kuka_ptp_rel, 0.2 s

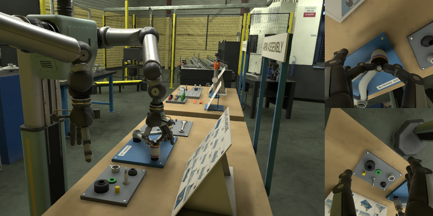R joints 118 74 -133 128 -73 -3 6, 374 -371 148, -1 0 -100, -71 71 1, 126, tips 0 -75 145, 23 74 147, 0 74 147, -23 74 147. L joints 95 -10 -125 70 -57 17 -130, 533 -80 78, -1 -1 -100, -55 -84 1, 14, tips 0 17 128, 23 -77 145, 0 -14 130, -23 -77 145. Torso joints 854. Base. Camera 857 -1073 499, -28 93 -24, 96 29 3

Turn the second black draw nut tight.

R: PTP_REL {A1 -0.03, A2 -0.07, A3 0.00, A4 -0.01, A5 0.03, A6 0.00, A7 0.05}
L: PTP_REL {A1 0.09, A2 0.28, A3 -0.09, A4 0.44, A5 0.60, A6 -0.25, A7 -1.87}
L: GRIP(0.0)
